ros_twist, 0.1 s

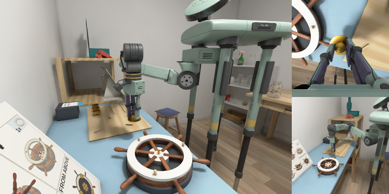R 557 243 919, 0 -1 -100, 56 -83 1, 27. Base. Camera 577 770 1144, -13 -95 -28, -99 13 0

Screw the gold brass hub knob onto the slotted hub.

twist: {linear: {x: -0.109, y: 0.243, z: 0.007}, angular: {x: 0.02, y: 0.00, z: 1.21}}
gripper: {position: 0.018}
cmd_vel: {linear: {x: 0.000, y: 0.000}, angular: {z: 0.00}}
